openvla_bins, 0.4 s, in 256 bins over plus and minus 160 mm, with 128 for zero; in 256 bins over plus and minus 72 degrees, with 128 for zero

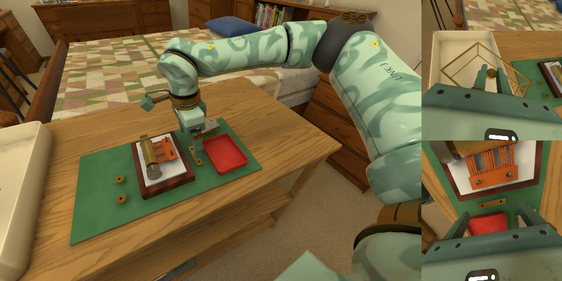R -57 -2 482, 0 71 71, -44 -64 63, 102. L -522 53 274, -7 -18 98, 100 -6 6, 21. Base. Head -31 45. Camera 1226, 0 -71 -71

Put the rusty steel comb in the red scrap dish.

83 120 108 128 128 128 246 128 128 128 128 128 128 0 128 128 128 128 128
